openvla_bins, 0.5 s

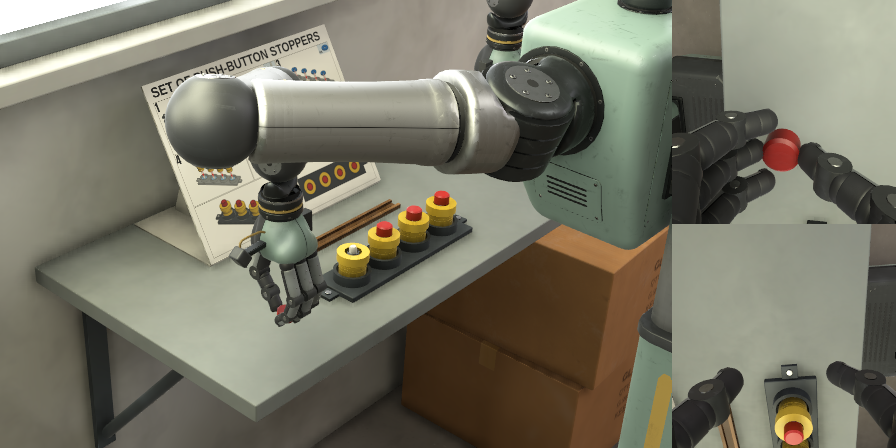R 272 -168 1918, -4 87 50, 74 36 -57, 55, tips 0 -37 145, 23 103 129, 0 36 147, -23 100 131. L -71 114 1564, 1 89 46, -74 -30 60, 20, tips 0 18 144, 23 -13 145, 0 -20 147, -23 -12 145. Base. Camera 942, 3 -87 -49

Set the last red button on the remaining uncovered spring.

128 128 128 128 128 128 112 128 128 128 128 128 128 128 128 128 128 128 128 167 78 184 126 129 126 11 128 128 128 128 128 128 128 128 128 128 128 128 128 128 128
